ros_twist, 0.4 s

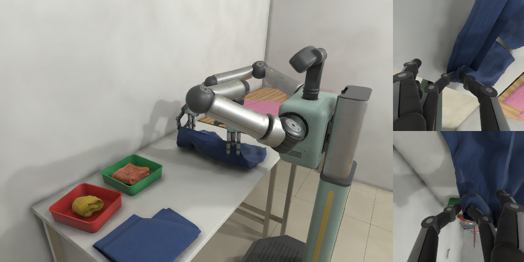R 696 83 158, 19 58 -79, -98 8 -18, 0, tips 0 -3 143, 23 77 145, 0 9 149, -23 83 142. L 360 85 161, 10 -18 -98, 48 -85 21, 0, tips 0 9 146, 23 -78 145, 0 -8 149, -23 -86 142. Base. Camera -180 1178 764, 52 -75 -41, -82 -57 0

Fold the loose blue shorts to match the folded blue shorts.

right_twist: {linear: {x: 0.001, y: 0.095, z: -0.089}, angular: {x: -0.01, y: 0.06, z: -0.01}}
right_gripper: {position: 0.000}
right_thumb: {thumb_x: 0.000, thumb_y: 0.000, thumb_z: 0.000}
right_index: {index_x: 0.000, index_y: 0.000, index_z: 0.000}
right_middle: {middle_x: 0.000, middle_y: 0.000, middle_z: 0.000}
right_ring: {ring_x: 0.000, ring_y: 0.000, ring_z: 0.000}
left_twist: {linear: {x: 0.001, y: 0.093, z: -0.088}, angular: {x: 0.08, y: 0.19, z: 0.41}}
left_gripper: {position: 0.000}
left_thumb: {thumb_x: 0.000, thumb_y: 0.000, thumb_z: 0.000}
left_index: {index_x: 0.000, index_y: 0.000, index_z: 0.000}
left_middle: {middle_x: 0.000, middle_y: 0.000, middle_z: 0.000}
left_ring: {ring_x: 0.000, ring_y: 0.000, ring_z: 0.000}
cmd_vel: {linear: {x: 0.000, y: 0.000}, angular: {z: 0.000}}
